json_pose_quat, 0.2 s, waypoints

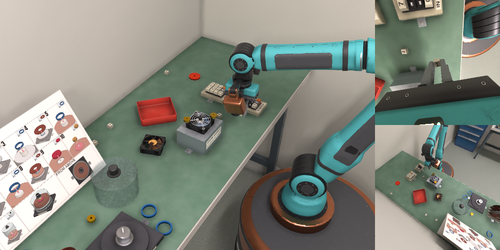R 329 115 888, -5 -1 -100, -97 -26 5, 16. Base. Camera -305 1113 1817, 51 -57 -65, -75 -67 -1
{"arm": {"position": [0.329, 0.115, 0.888], "rotation": [0.018, 0.792, -0.610, -0.015], "gripper": 0.016}, "base": [0.000, 0.000, 0.000]}

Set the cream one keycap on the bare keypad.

{"arm": {"position": [0.345, 0.065, 0.888], "rotation": [0.013, 0.528, -0.849, -0.016], "gripper": 0.011}}
